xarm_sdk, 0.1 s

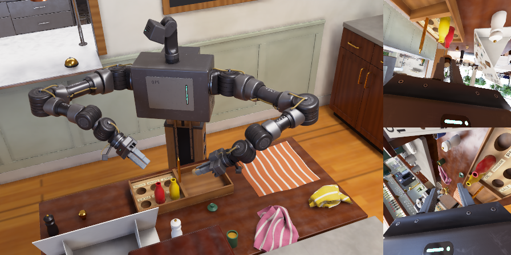R 490 -30 260, 22 78 -58, -40 -47 -79, 49. L 460 184 223, -1 -83 -55, 100 -1 0, 14. Base. Camera 1634 423 1272, -80 -18 -57, -19 98 -4
right.set_servo_cartesian([490.5, -29.6, 260.0, -126.5, 12.2, -24.2])
right.set_gripper_position(379)
left.set_servo_cartesian([460.4, 184.5, 223.1, -179.6, 56.4, 89.8])
left.set_gripper_position(105)
base.move(0.0, 0.0, 0.0)

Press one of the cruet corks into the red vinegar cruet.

right.set_servo_cartesian([492.9, -33.9, 268.3, -118.0, 10.9, -18.2])
left.set_servo_cartesian([472.2, 151.5, 245.5, -179.9, 66.3, 89.8])
left.set_gripper_position(83)
